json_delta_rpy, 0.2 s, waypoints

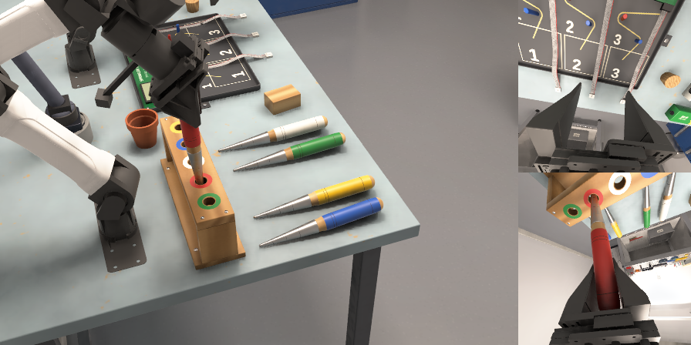R 217 -348 1049, 63 -18 -76, 29 96 1, 27. L 398 297 929, 0 -1 -100, -2 100 -1, 75. Camera 85 -1166 1650, 21 72 -66, 95 -31 -4

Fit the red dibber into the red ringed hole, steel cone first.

{"right": {"position": {"x": 4.4, "y": -1.3, "z": -20.2}, "rotation": {"roll": 0.3, "pitch": 1.5, "yaw": -0.2}, "grip": 0.22}, "left": {"position": {"x": -0.1, "y": -0.1, "z": -0.1}}}
